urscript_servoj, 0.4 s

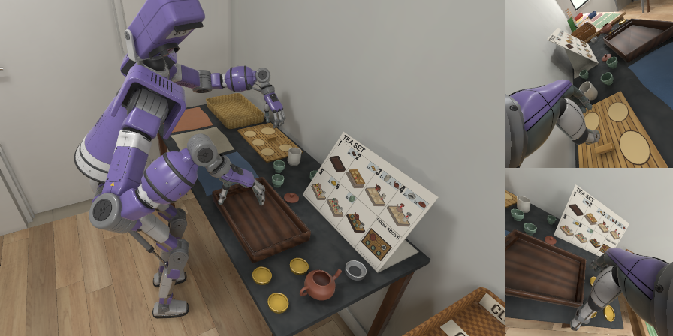R joints -8 43 53 144 63 -89 12, 308 -375 979, 0 0 -100, 100 0 0, 96, tips 15 -12 123, 21 106 124, 4 106 125, -13 107 122. L joints 71 42 -36 75 84 -77 -53, 565 238 894, 0 -1 -100, -40 92 -1, 46, tips 15 -16 124, 21 -77 125, 4 -77 125, -12 -78 122. Torso joints 440. Base. Camera 174 -1112 1636, 18 79 -59, 98 -20 3
servoj([-0.1367, 0.7539, 0.9224, 2.5049, 1.0995, -1.5481, 0.2063]) # right
rq_move(0) # right
set_thumb([0.015, -0.012, 0.123]) # right
set_index([0.021, 0.106, 0.124]) # right
set_middle([0.004, 0.106, 0.125]) # right
set_ring([-0.013, 0.107, 0.122]) # right
servoj([1.2444, 0.7372, -0.6220, 1.3125, 1.4614, -1.3414, -0.9190]) # left
rq_move(134) # left
set_thumb([0.015, -0.016, 0.124]) # left
set_index([0.021, -0.077, 0.125]) # left
set_middle([0.004, -0.077, 0.125]) # left
set_ring([-0.012, -0.078, 0.122]) # left
set_torso([0.440])
set_base([0.000, 0.000, 0.0000])

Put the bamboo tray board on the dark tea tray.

servoj([1.2970, 0.6644, -0.6364, 0.9811, 1.4996, -1.4024, -1.3017]) # left
set_thumb([0.015, -0.017, 0.124]) # left
set_base([0.000, 0.000, 0.0001])
